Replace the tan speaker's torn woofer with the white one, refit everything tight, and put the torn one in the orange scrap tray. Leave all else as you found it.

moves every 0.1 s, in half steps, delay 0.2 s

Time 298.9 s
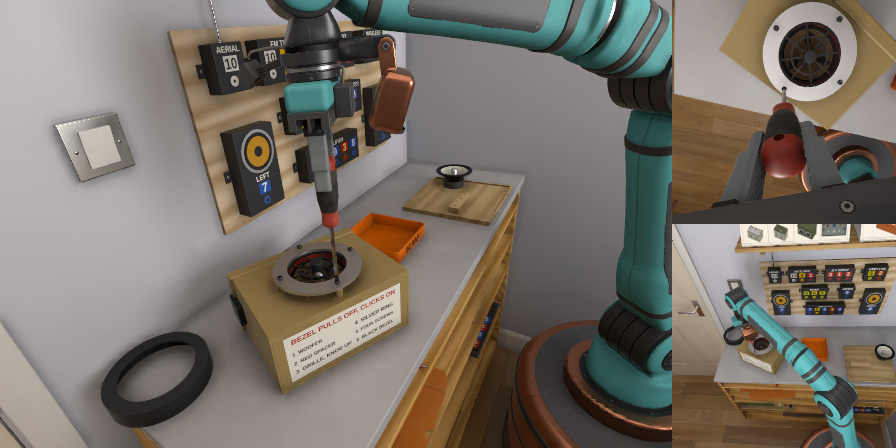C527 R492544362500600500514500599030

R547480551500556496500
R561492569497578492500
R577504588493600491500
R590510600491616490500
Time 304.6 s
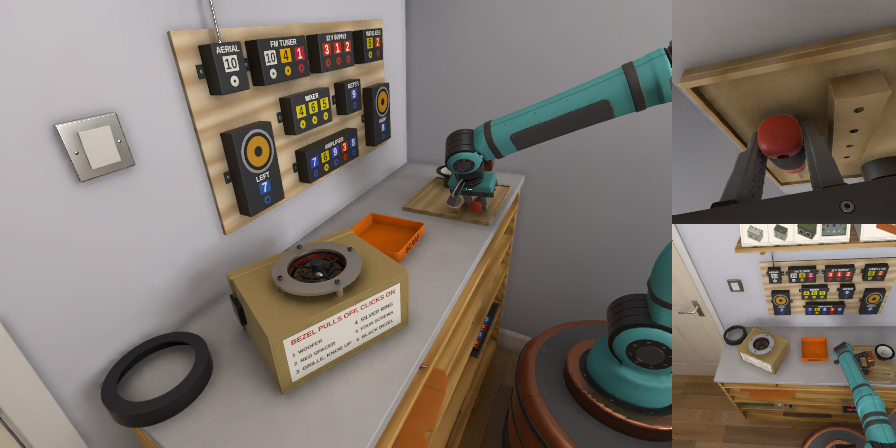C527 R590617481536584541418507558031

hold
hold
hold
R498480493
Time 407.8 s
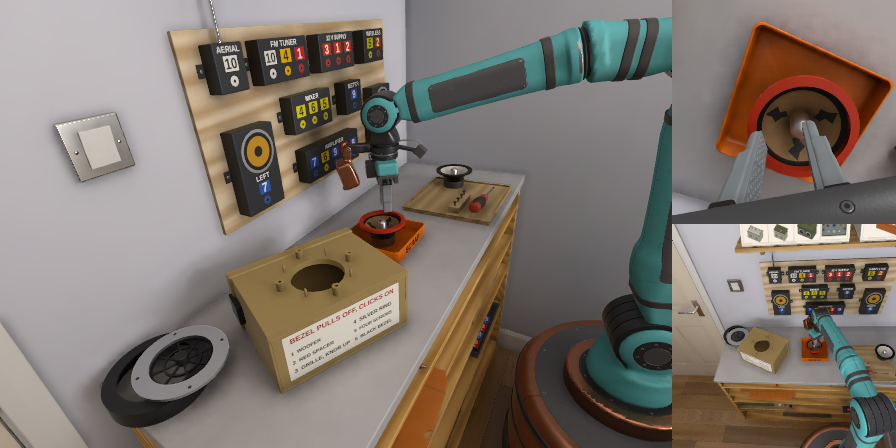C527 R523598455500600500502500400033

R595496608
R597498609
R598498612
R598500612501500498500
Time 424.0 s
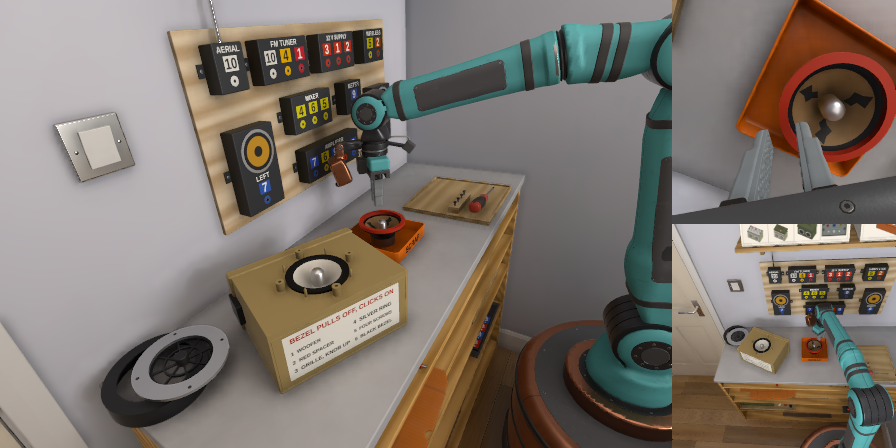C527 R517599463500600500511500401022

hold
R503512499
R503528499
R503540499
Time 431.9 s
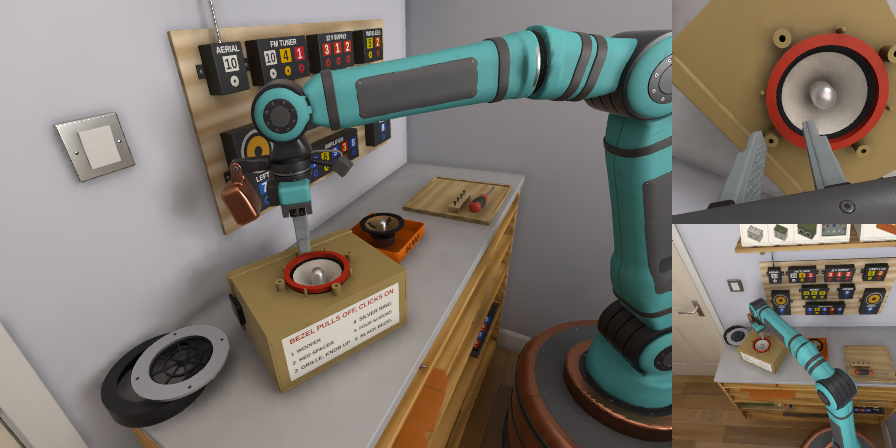C527 R476581387500600500511500401034

R379486425500506500500
R378494422499506502500
R380514423499506502500
R385534427499506502500
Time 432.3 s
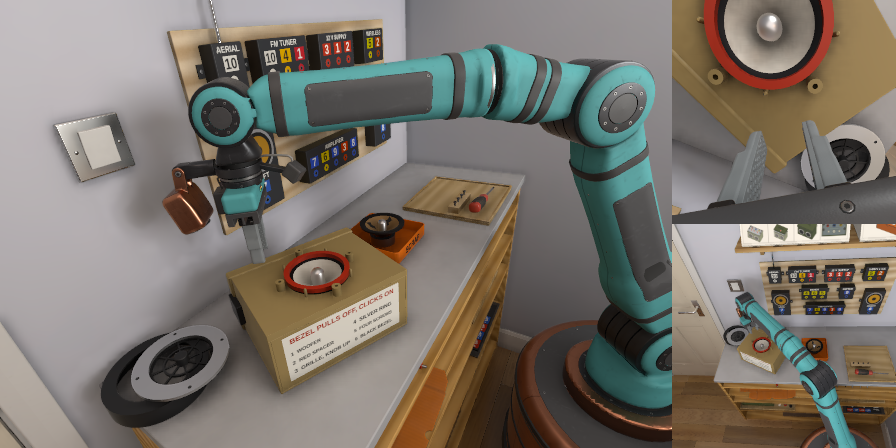C527 R458578376501600500507500400034

R395564433500506500500
R407586442500506500500
R421600450
R431602456499504502500
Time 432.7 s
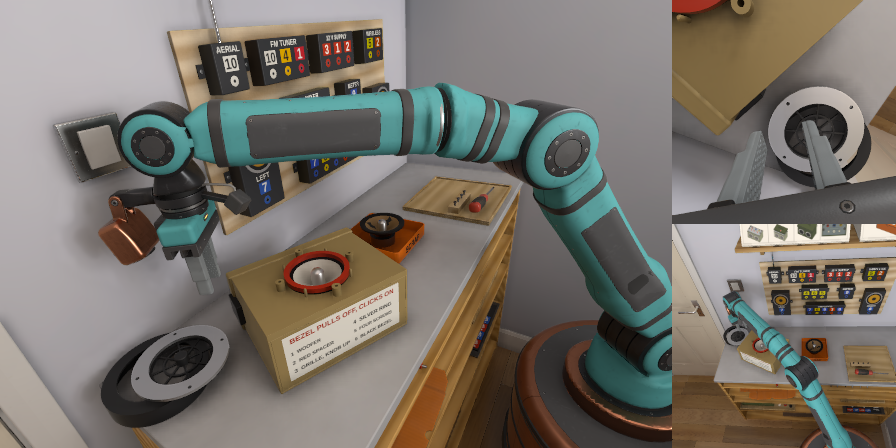C527 R439585364500600501504501400034

R446588464
R459568473
R478540485
R490518494
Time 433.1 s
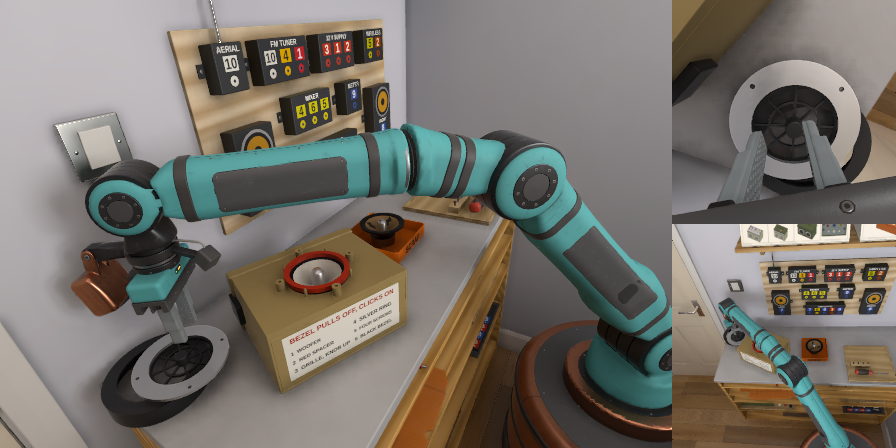C527 R428601357500600501502500400034

hold
hold
hold
R497504501
R493510502
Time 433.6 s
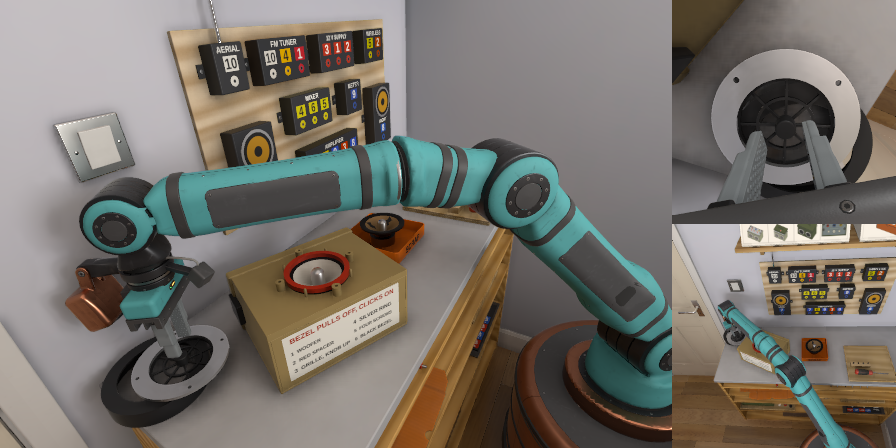C527 R426605356500600500502500400034

R491524501
R494532500
R498536499
R502532501
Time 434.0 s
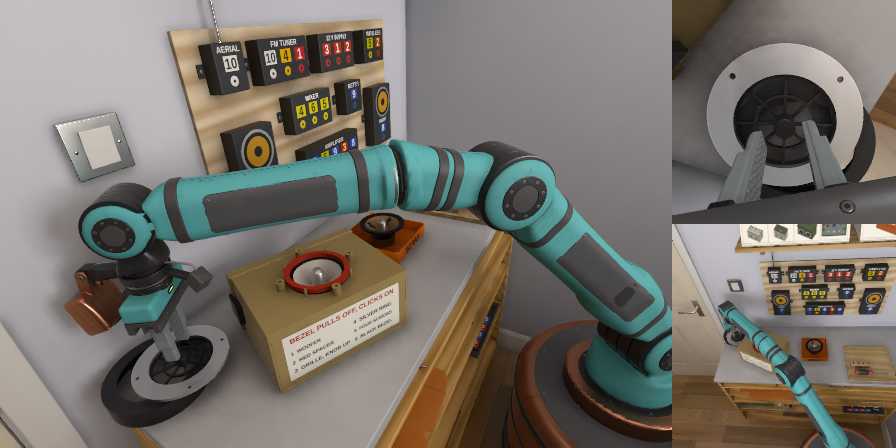C527 R424608356500600500502500400034

R502522501
hold
hold
hold
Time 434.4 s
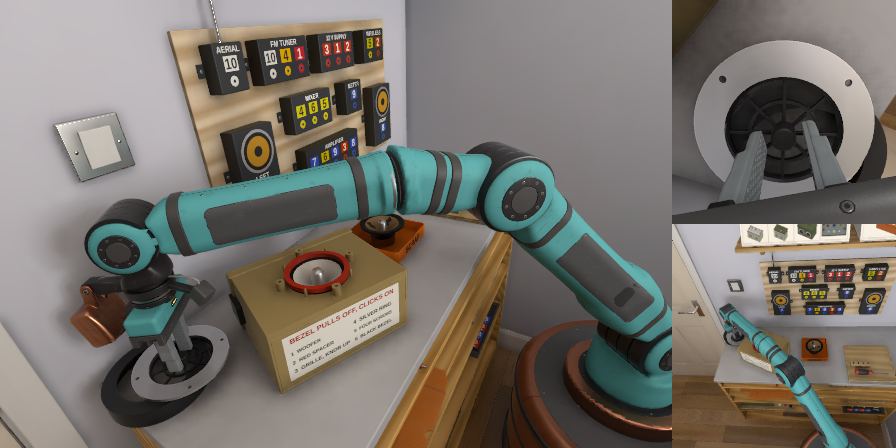C527 R424612356500600500502500400034

R504496501500502500496
hold
R504496501500500500496
hold
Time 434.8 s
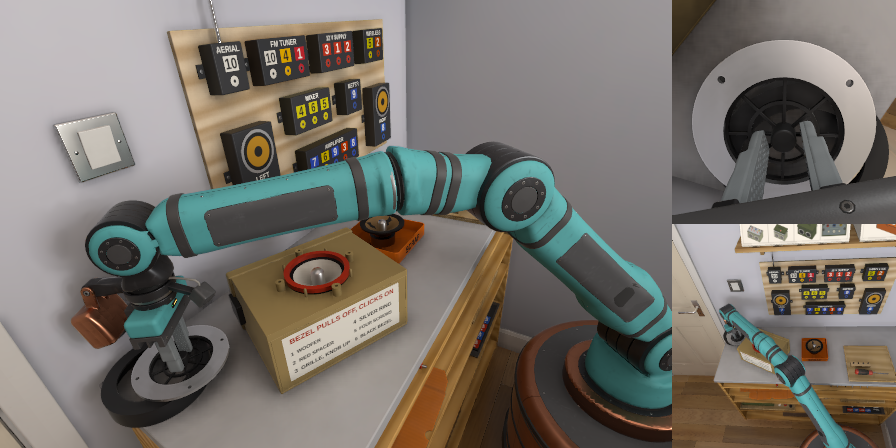C527 R424613356500600500501500400030

R502496501500500500496
hold
R502496501500500500496
hold
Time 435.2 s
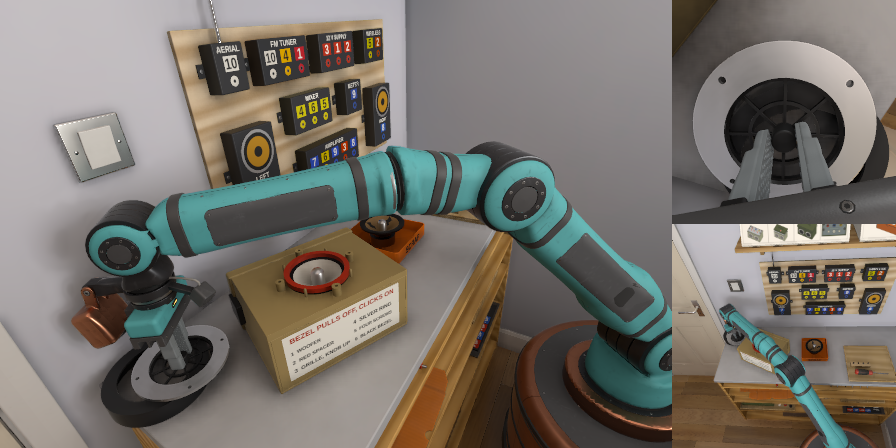C527 R424613356500600500501500400022

R502496501500500500496
hold
R502496501500500500496
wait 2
R504484501
R504470501
R506450502
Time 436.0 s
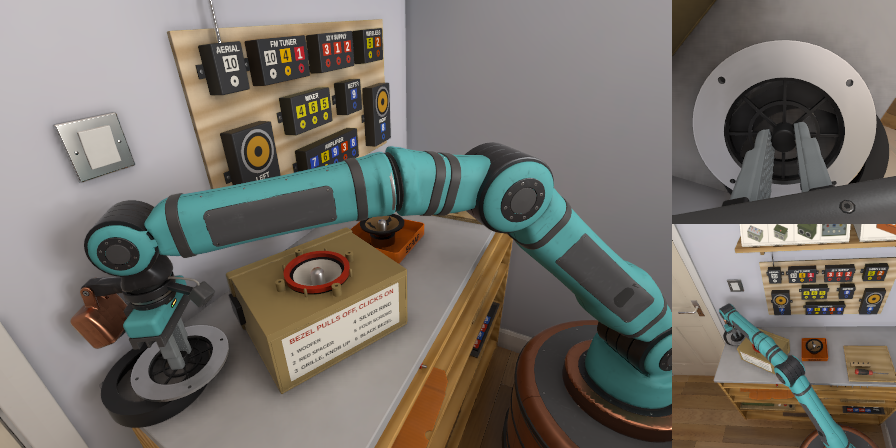C527 R424613356500600500501500400020

R506432502
R509418504
R511408504
R515402506
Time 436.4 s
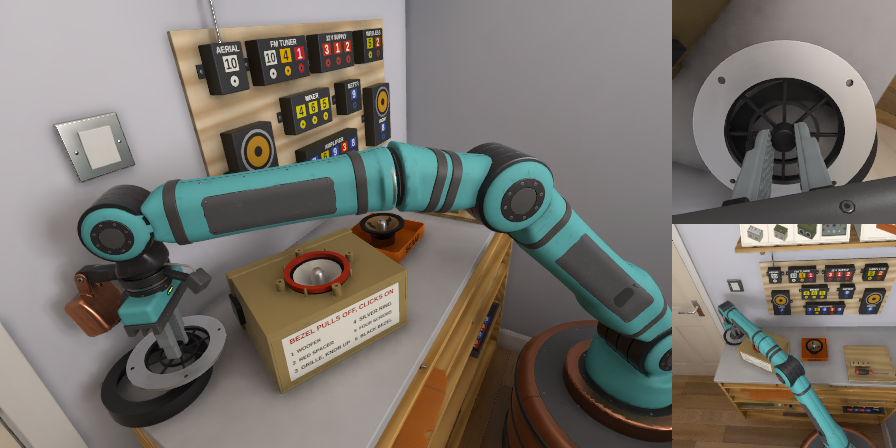C527 R425604356500600500501500400020

R517398505
R521398506
R527400508
R535412514
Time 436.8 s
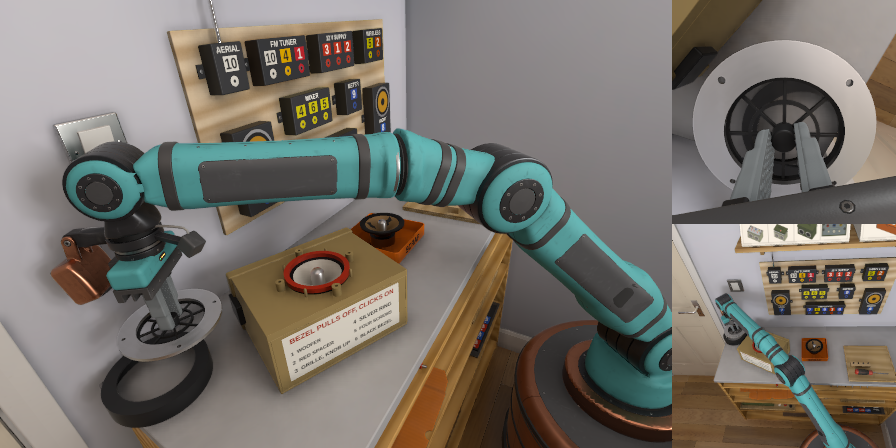C527 R426591356500600500501500400020

R547424518
R560442522
R571460526
R585476531
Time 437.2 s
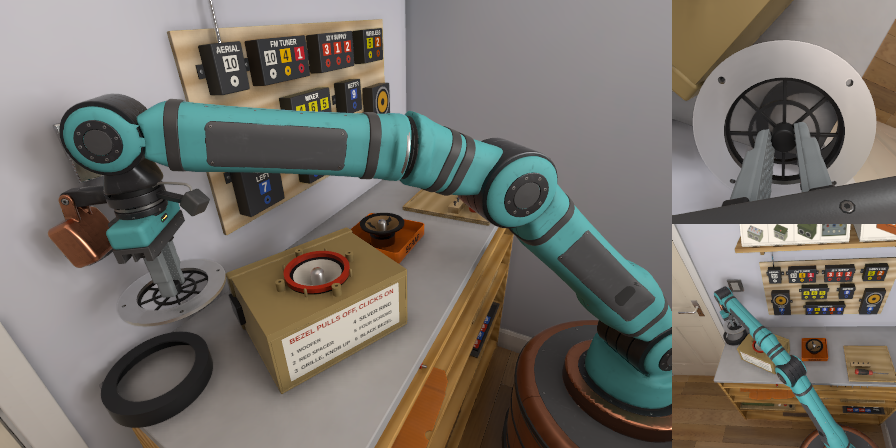C527 R432577359500600500501500400020

R592490534
R598498534
R600504535
R602506536
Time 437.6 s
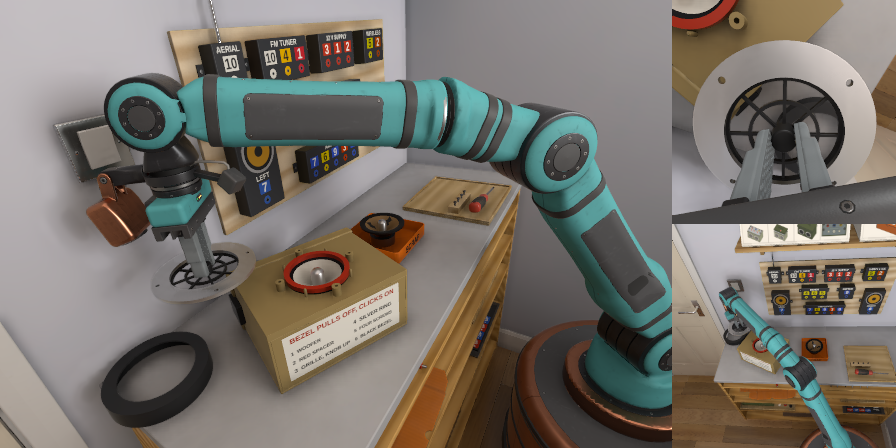C527 R444574363500600500501500400020

R601508538
R601508538
R601508538
R599508537
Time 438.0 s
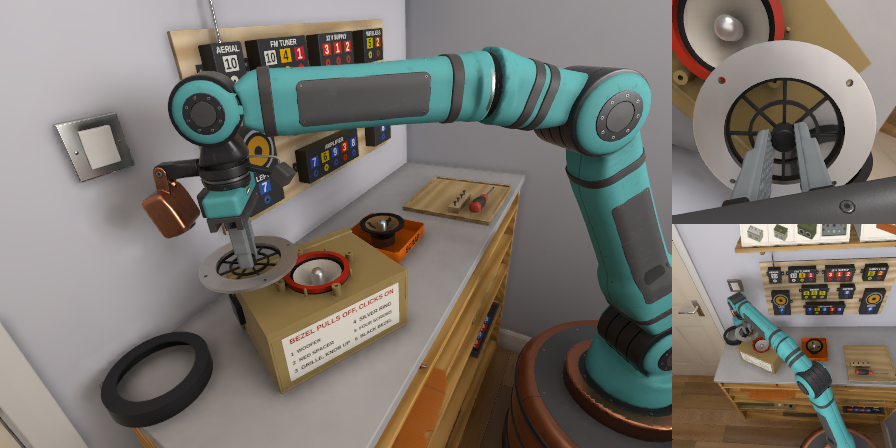C527 R460576369500600500502500400020

R596508535
R585512531
R568516524
R547522516
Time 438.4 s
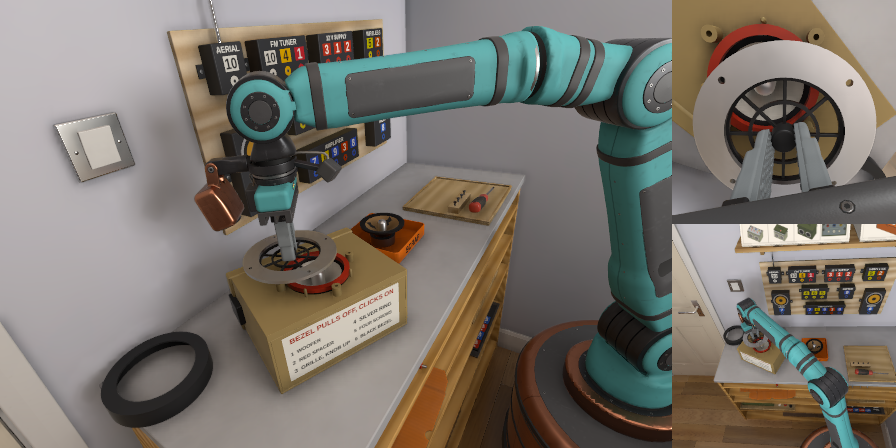C527 R475578375500600500501500400020

R529524509
R516516504
R509508504
hold
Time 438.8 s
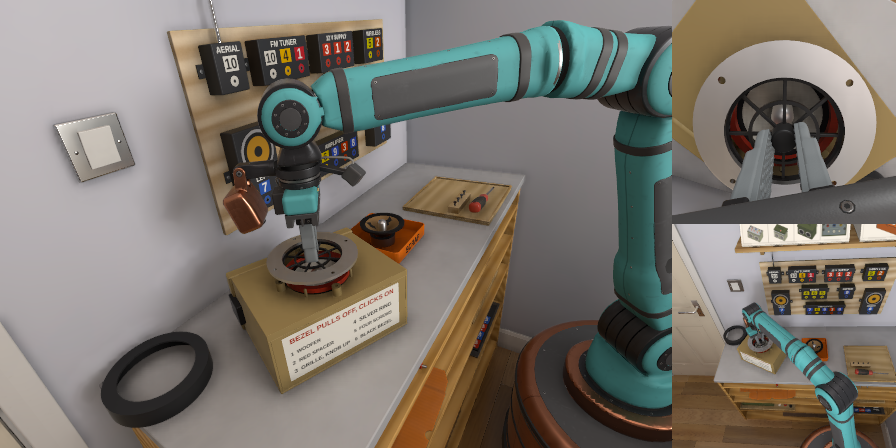C527 R482582377500600500501500400020

hold
hold
hold
R502506501
R503514499499502502500
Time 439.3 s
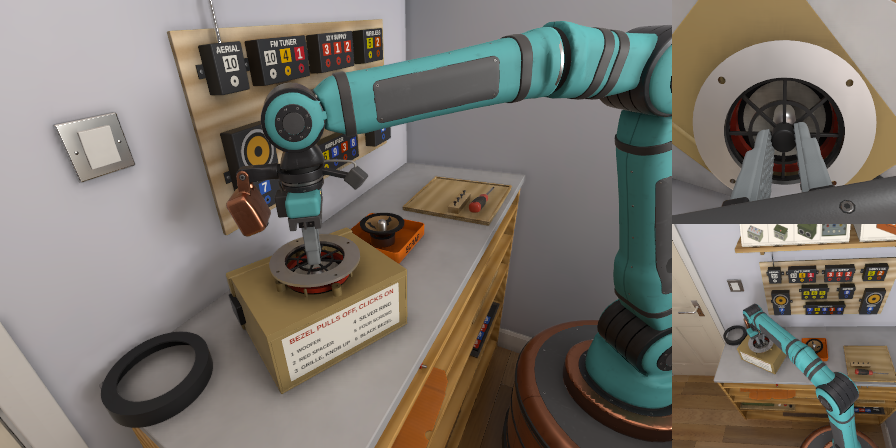C527 R483583377500600500501500400020

R503518499
R502516501
R502510501
hold
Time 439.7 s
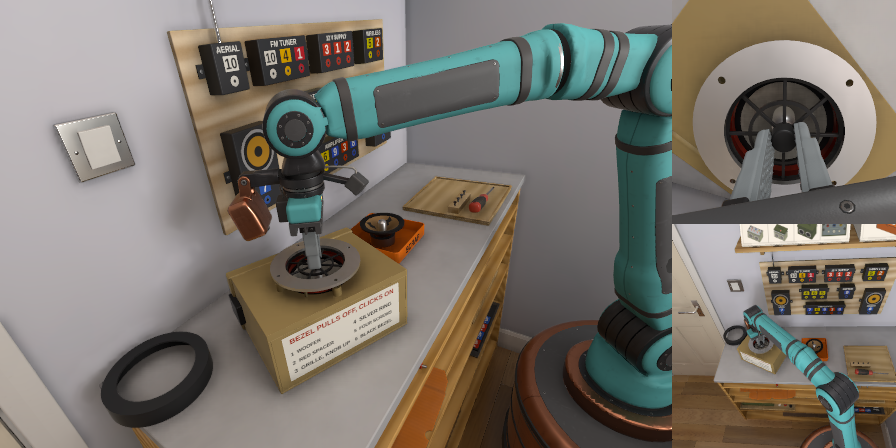C527 R483585377500600500501500400020

hold
hold
R504498501500500500514
hold
hold
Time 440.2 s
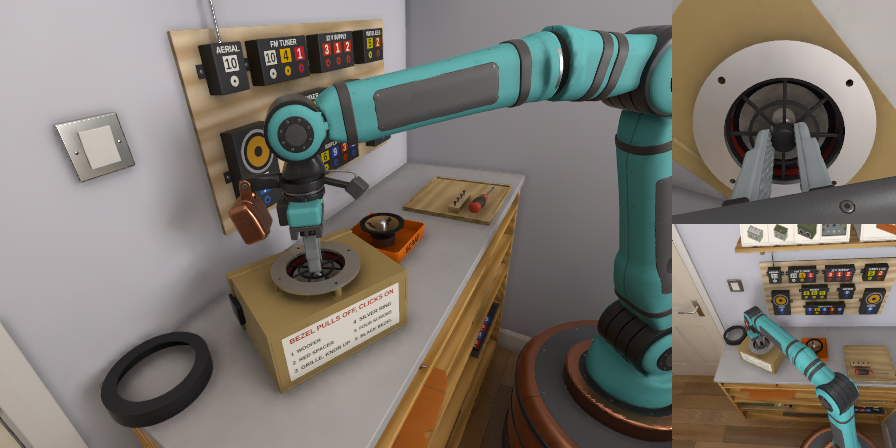C527 R483586377500600500501500400020

hold
hold
hold
R502482501
R503466503
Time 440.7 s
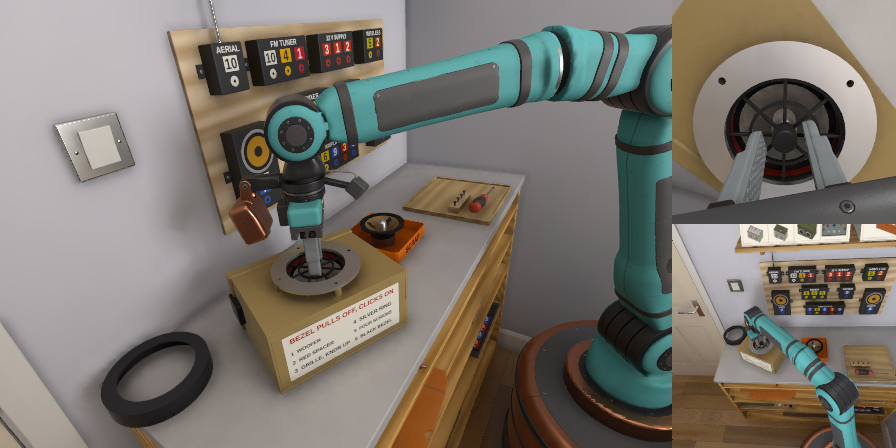C527 R483587377500600500501500400034

R514456514500498500500
R527456530500494500496
R549466556500488500500
R570476579500482500496
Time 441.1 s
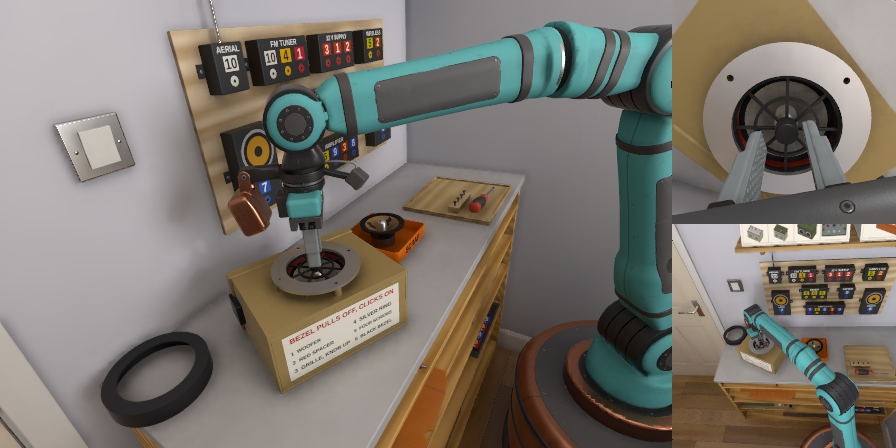C527 R483582378500600500501500400032

R588486599500478500500
R597496609500476500496
R600504612500474500500
R600512612500474500496
